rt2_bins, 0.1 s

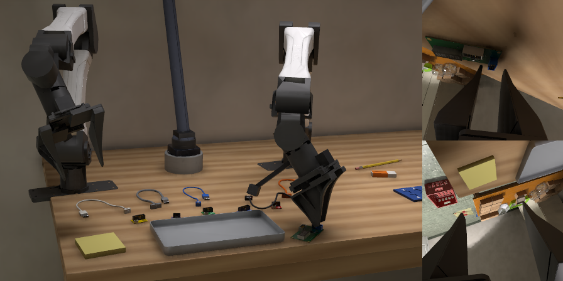R 309 -332 131, 64 23 -74, -10 97 22, 75. L 473 105 23, 49 35 -80, -58 81 0, 27. Camera 1472 -577 501, -88 39 -26, 40 92 2

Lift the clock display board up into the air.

0 128 128 128 128 128 128 0 129 128 127 128 127 128 162
